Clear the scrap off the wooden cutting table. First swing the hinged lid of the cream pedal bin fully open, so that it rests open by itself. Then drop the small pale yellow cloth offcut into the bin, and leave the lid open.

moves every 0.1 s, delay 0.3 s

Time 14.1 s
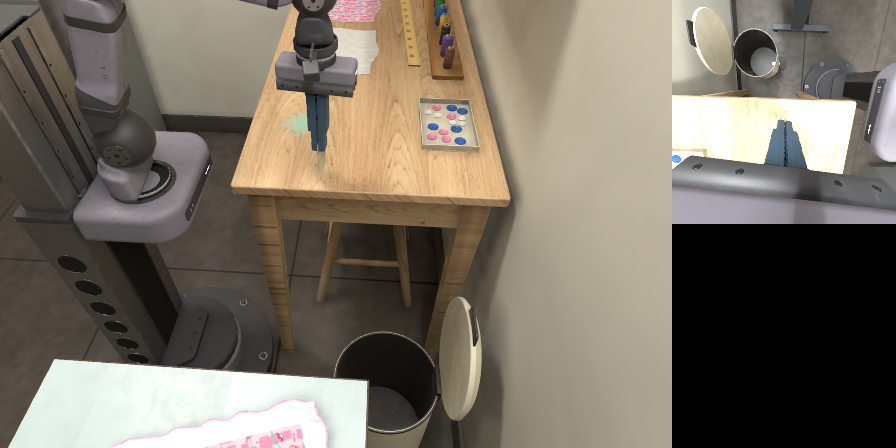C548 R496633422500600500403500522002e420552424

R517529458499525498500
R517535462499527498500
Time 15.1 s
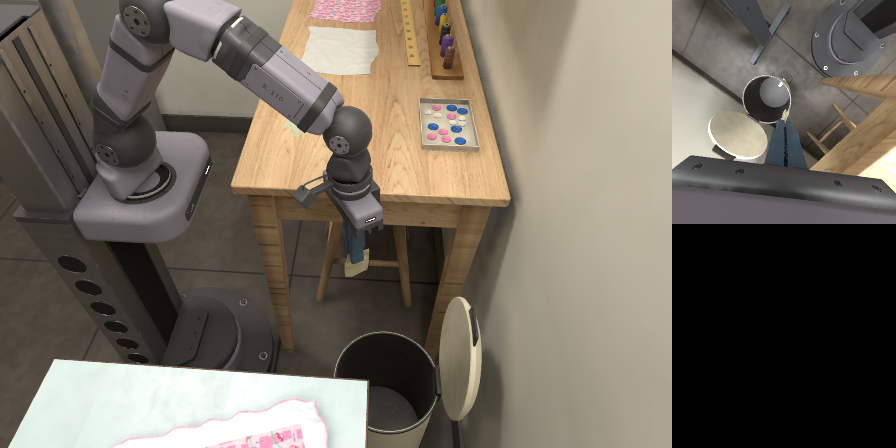C548 R512668383507600498463505593002e443562410

R513550485501526496500
R512551487501524496500
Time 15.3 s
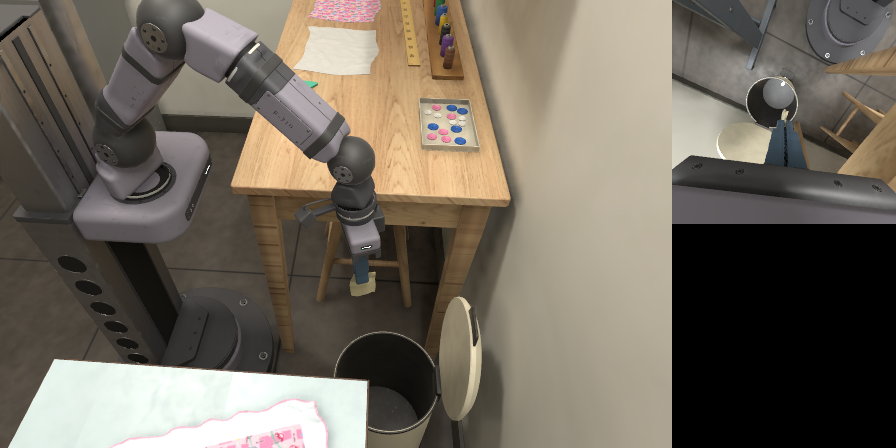C548 R515679379509600496483505598002e448566407

R511551488501522495500
R512551489501519495500
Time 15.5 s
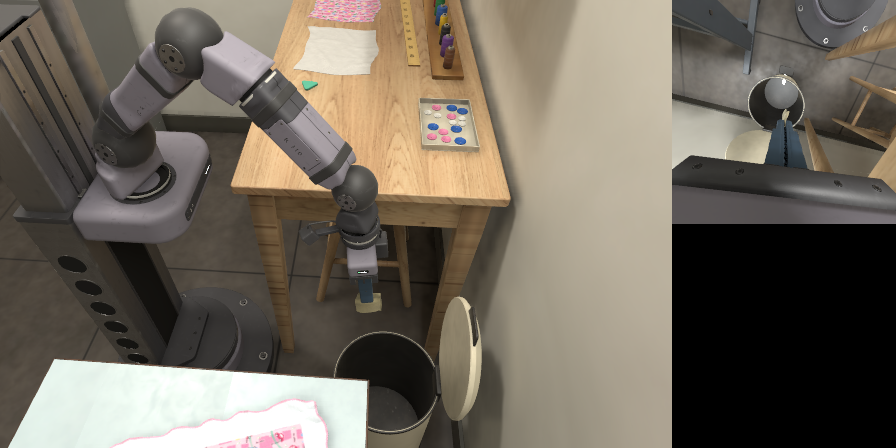C548 R518690375511599496503504600002e454571403

R511552490501516496500
R510552492500512497500
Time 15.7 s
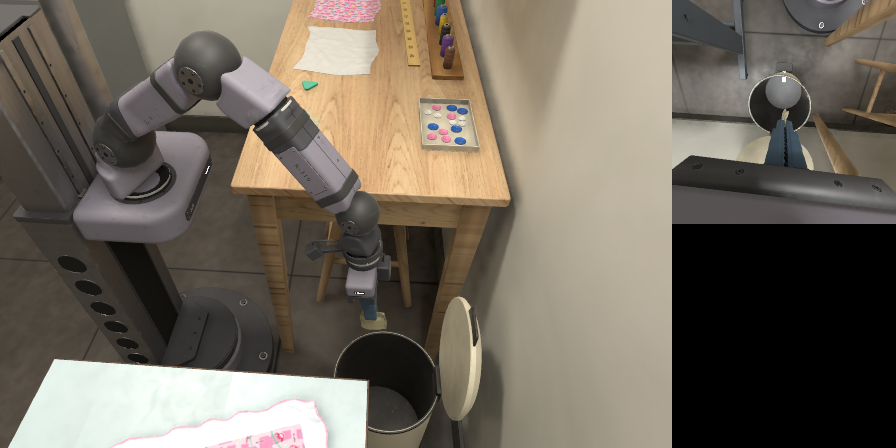C548 R521701372513599495520503598002e459578400

R509551494499507497500
R508549495
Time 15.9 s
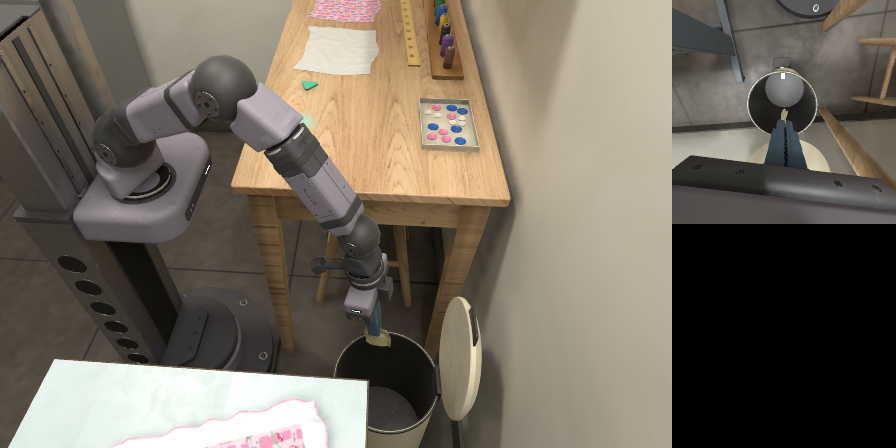C548 R523712370515599494534501594002e464585397

R506545496499500498500
R504535498
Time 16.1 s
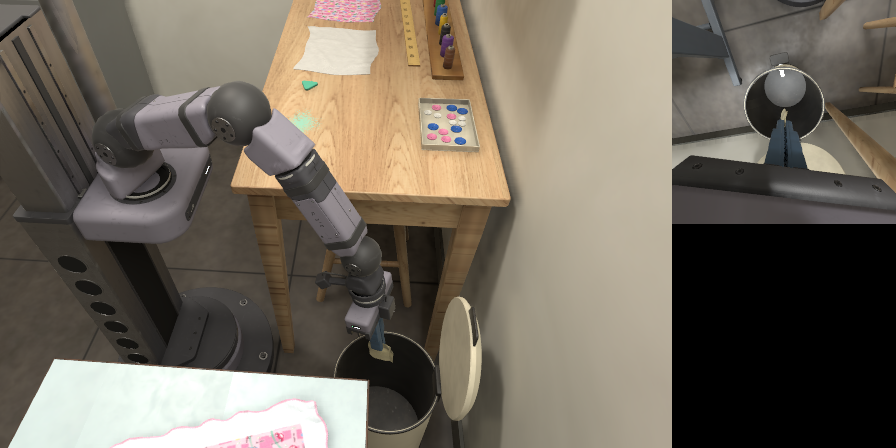C548 R525721368516598493540500591002e468594395

R502523500
R501511500500500499500
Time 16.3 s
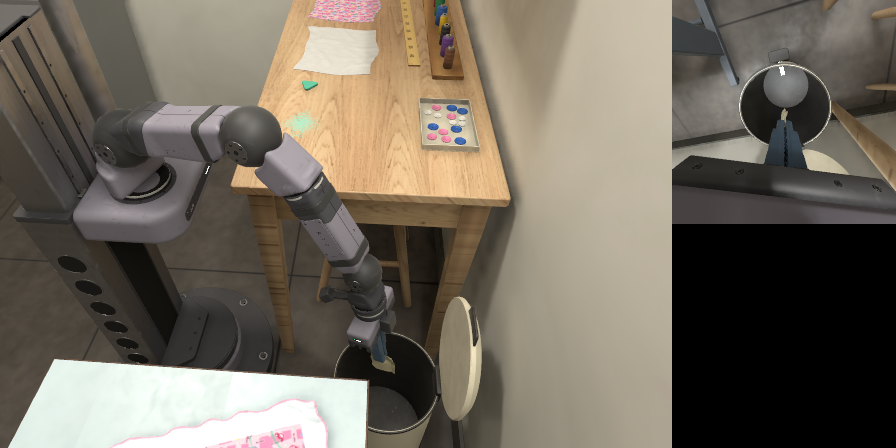C548 R527732367517598492542500591002e471603394

R501504500
hold
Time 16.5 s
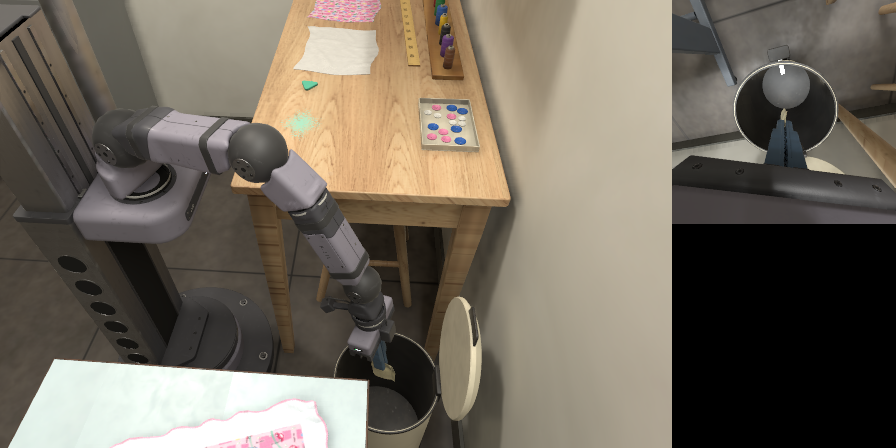C548 R528741367518598491542500591002e473610393

R500500500
hold
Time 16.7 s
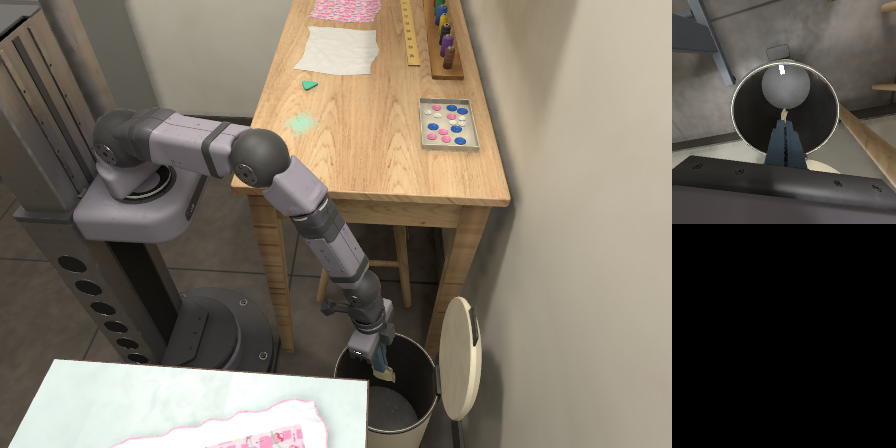C548 R528743367519598491542500591002e473613393

hold
R500500500500500500540
R500500500500500500540
R500500500500500500540
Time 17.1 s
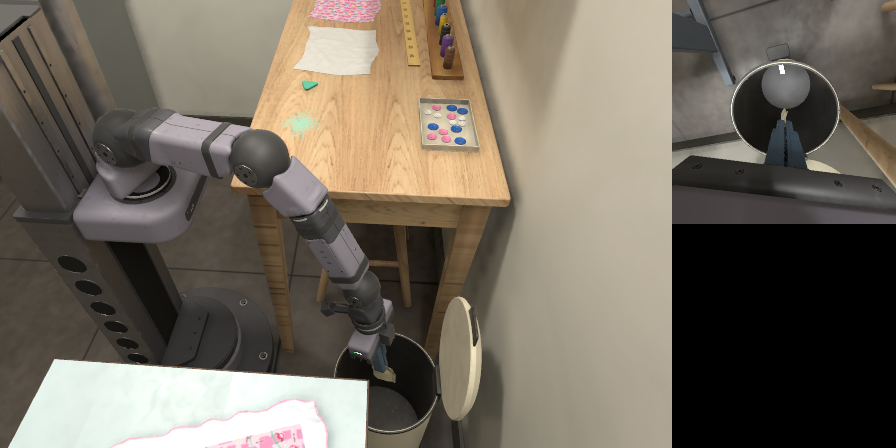C548 R528743367519598491542500591002e473613392

R500500500500500500540
R500500500500500500540
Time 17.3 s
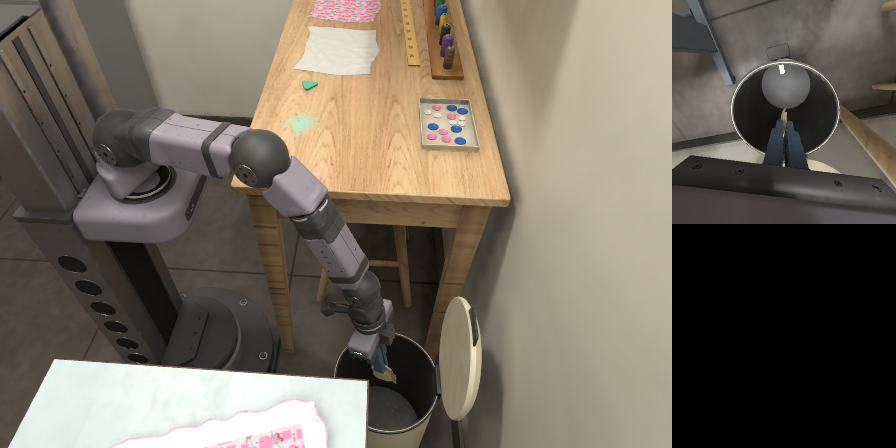C548 R528743367519598491542500591020e473613392

R500500500500500500540
R500500500500500500540
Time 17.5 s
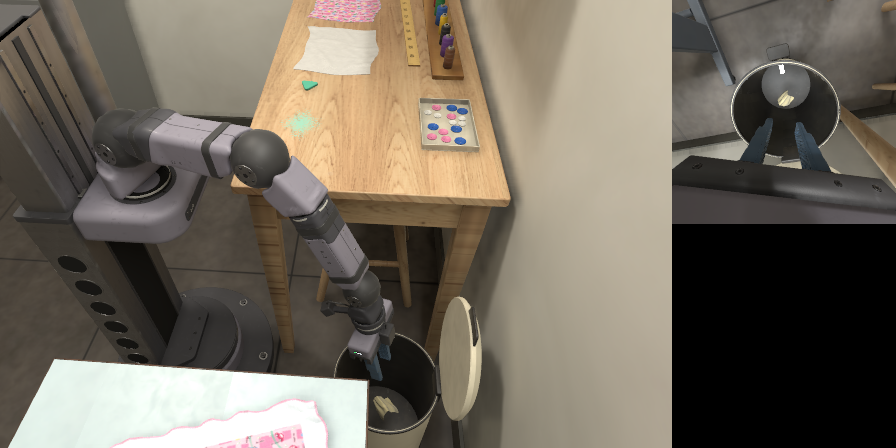C548 R528743367519598491542500591042e473613392

R500500500500500500521
R500498500500500500509
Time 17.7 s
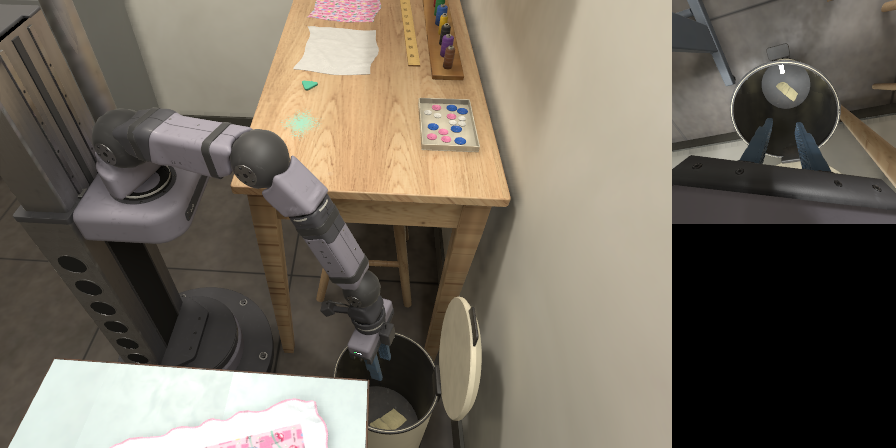C548 R528743367519598491542500591042e473613392

R499491500
R498481500500500500513
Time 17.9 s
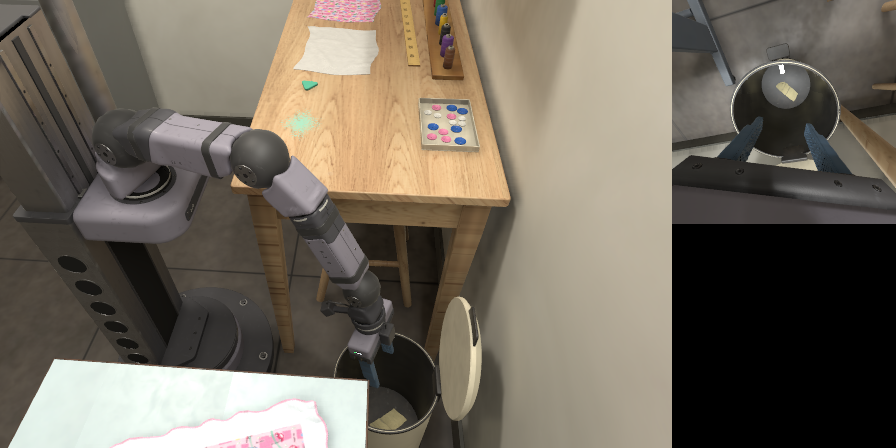C548 R528743367519598491542500591082e473613392

R494471501
R490463501500500500512
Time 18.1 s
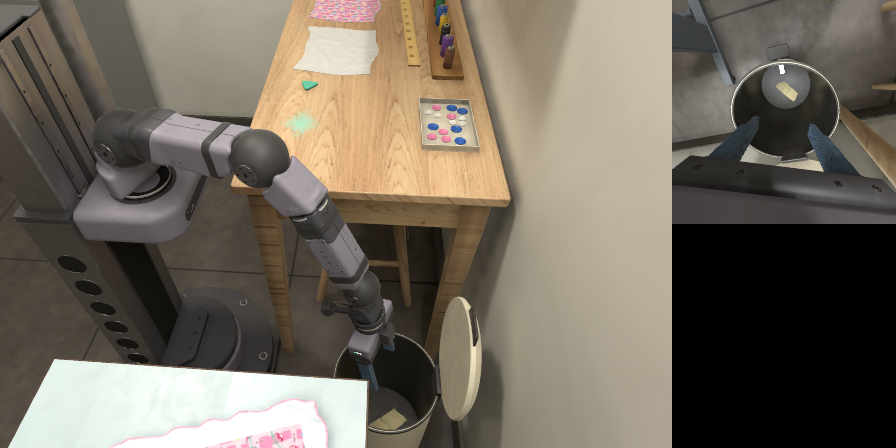C548 R528743367519598491542500591091e473613392

R486460501
R484461501500500501508
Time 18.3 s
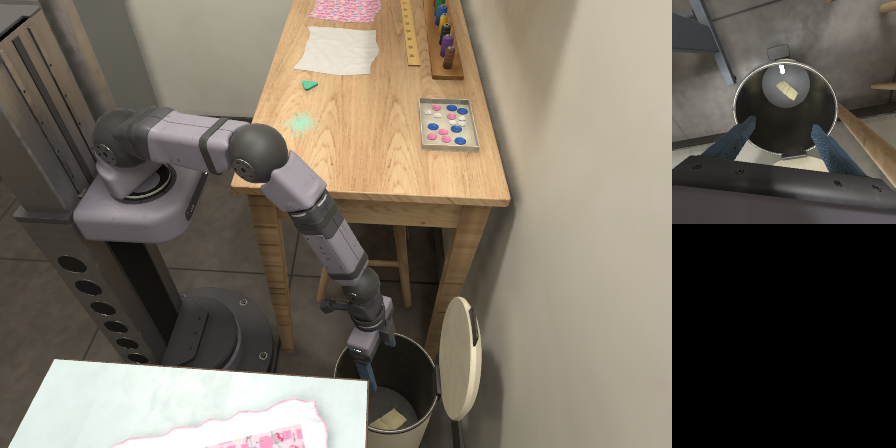C548 R527739367519598491542500591104e473609393

R483464501
R483468500500500500504
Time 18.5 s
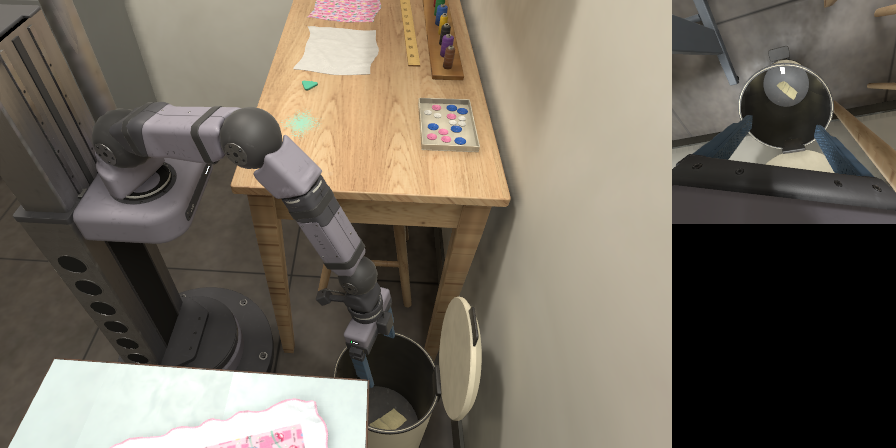C548 R526734367519598491542500591116e470601393

R486476500
R490484501
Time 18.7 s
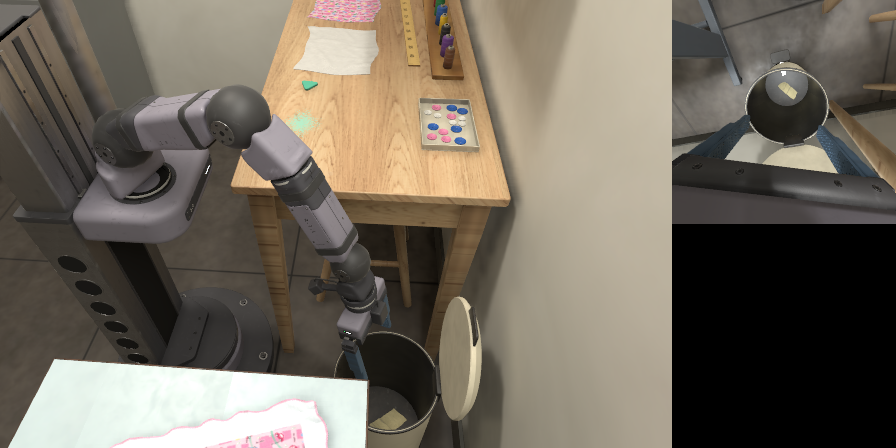C548 R522723367519598491542500591124e467593394

R495492501
hold
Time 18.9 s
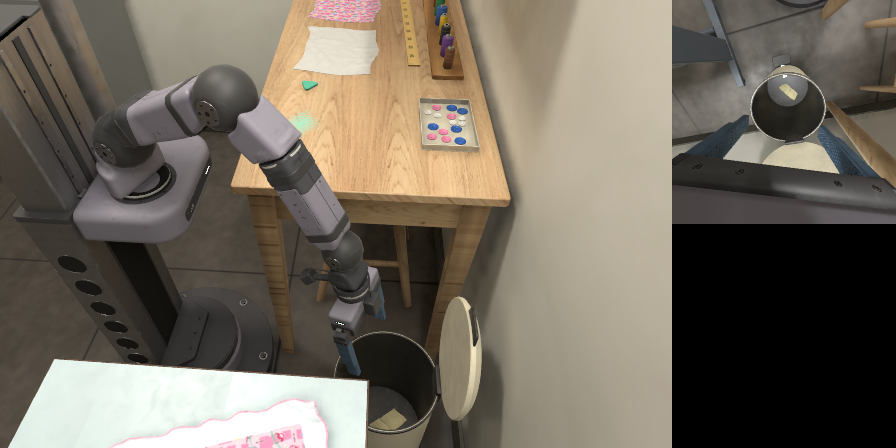C548 R518715367519598491542500591128e463586395

hold
hold
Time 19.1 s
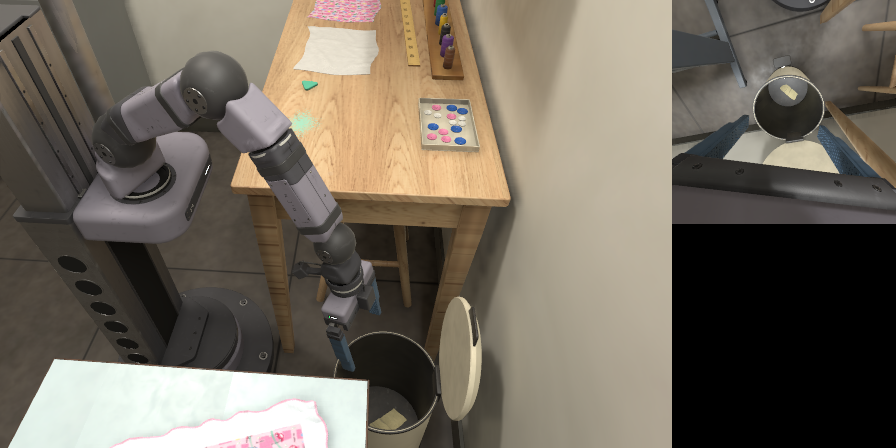C548 R516712368520598491542500591128e461582396

hold
hold
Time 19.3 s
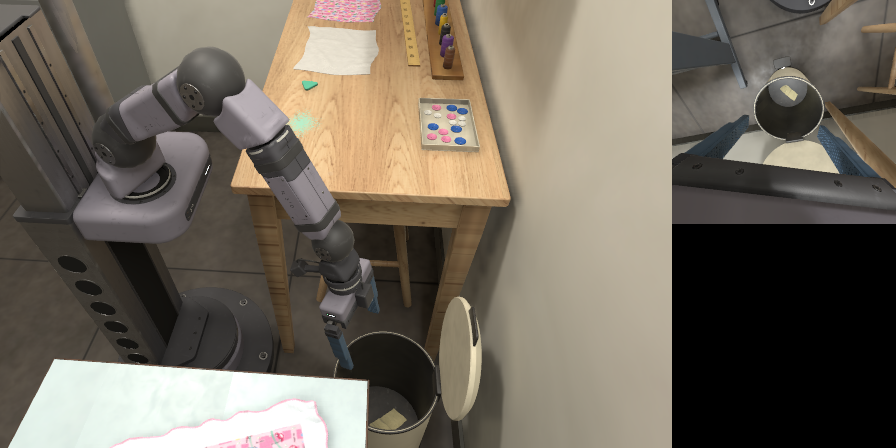C548 R515711368519598491542500591128e460581396

hold
hold
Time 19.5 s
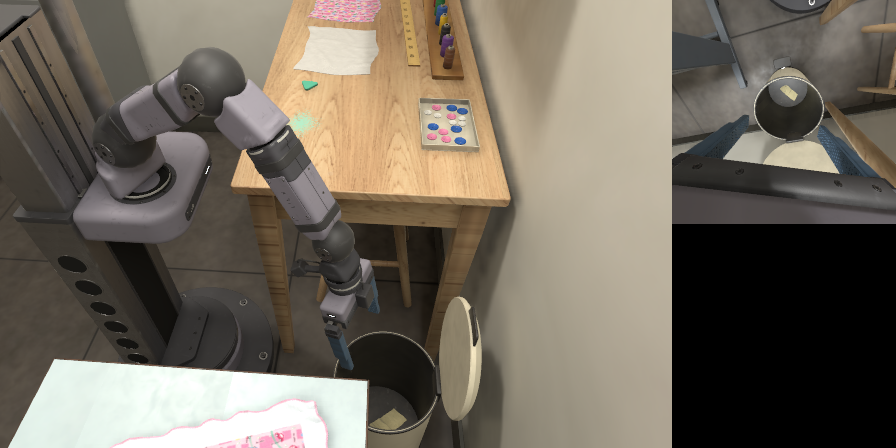C548 R515711368519598491542500591128e460582396

hold
hold
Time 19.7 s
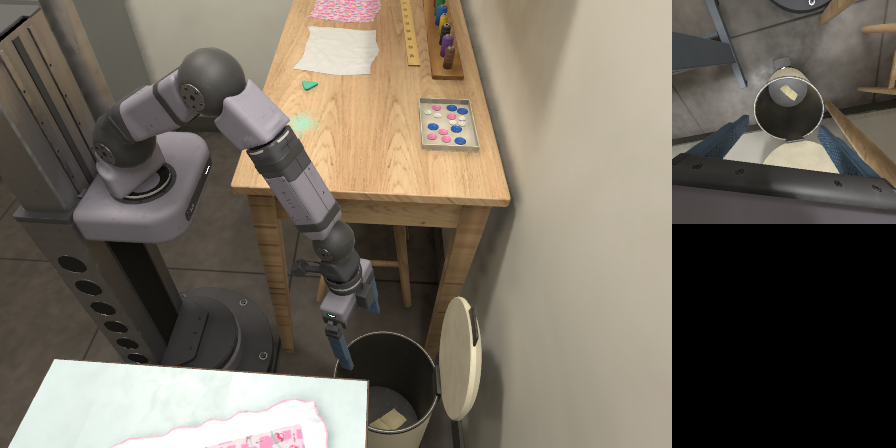C548 R515711368519598491542500591128e460582396

hold
hold
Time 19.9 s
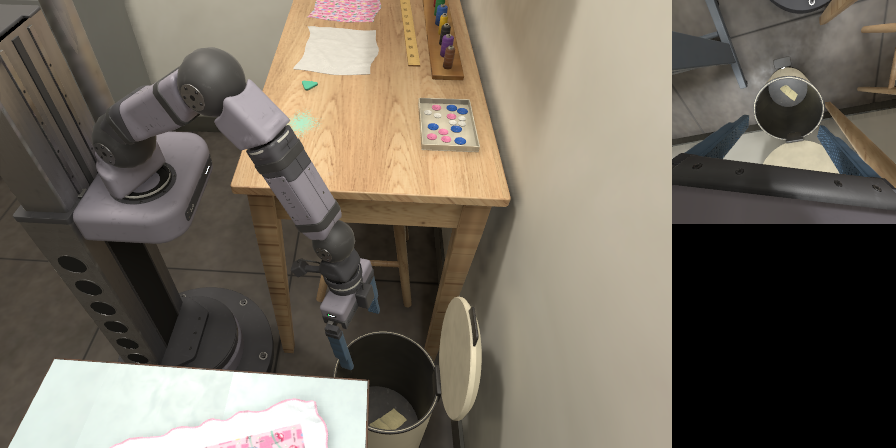C548 R515711368519598491542500591128e460582396

hold
hold
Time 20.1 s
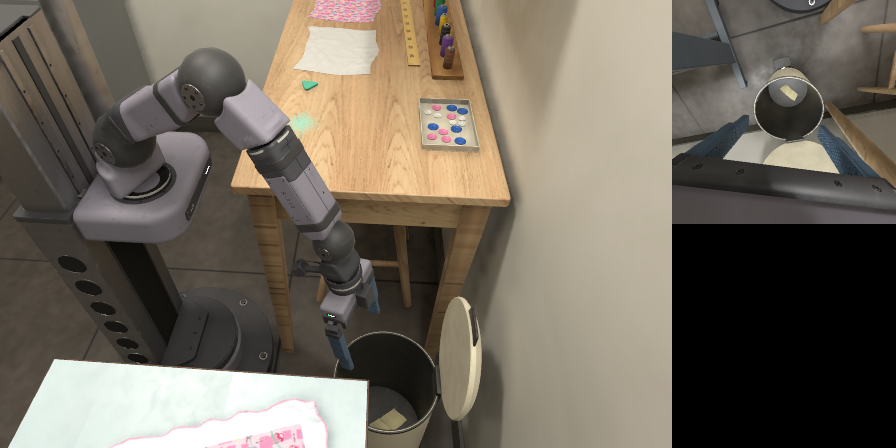C548 R516711368519598491542500591128e460582396

done
